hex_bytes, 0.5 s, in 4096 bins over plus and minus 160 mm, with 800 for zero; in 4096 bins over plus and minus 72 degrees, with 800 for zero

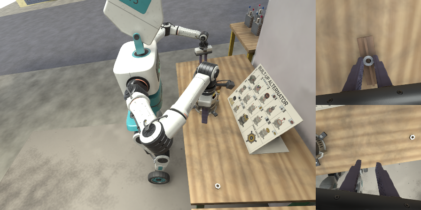R 119 638 513, 0 100 0, -32 0 -95, 37. L 249 861 1256, 0 100 0, -99 0 -10, 25. Base. Camera 887, -12 71 70, 99 16 0

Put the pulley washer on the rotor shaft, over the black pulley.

800800800800800800B578748196DA800800800FFF800800800
